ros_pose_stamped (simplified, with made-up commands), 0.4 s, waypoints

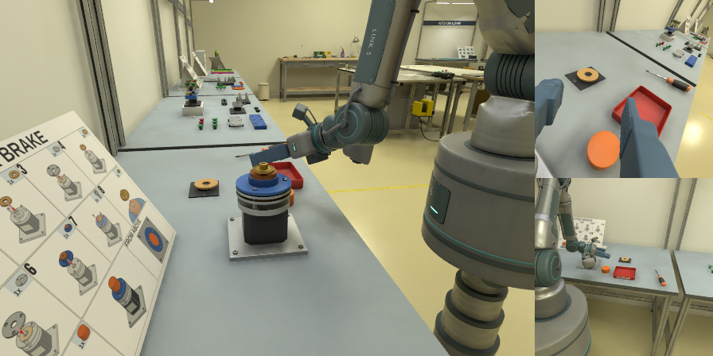R 551 64 125, 68 -58 -45, -64 -77 2, 76. Base. Camera 438 813 376, 18 -91 -38, -98 -19 0
pose: {position: {x: 0.5512, y: 0.0638, z: 0.1253}, orientation: {x: 0.803, y: -0.283, z: 0.491, w: 0.187}}
gripper: {position: 0.0758}
base: {forward: 0.0000, left: 0.0000, turn_left: 0.000}

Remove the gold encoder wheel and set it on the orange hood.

pose: {position: {x: 0.5763, y: 0.1495, z: 0.1887}, orientation: {x: 0.757, y: -0.265, z: 0.559, w: 0.207}}
base: {forward: 0.0000, left: 0.0002, turn_left: 0.000}
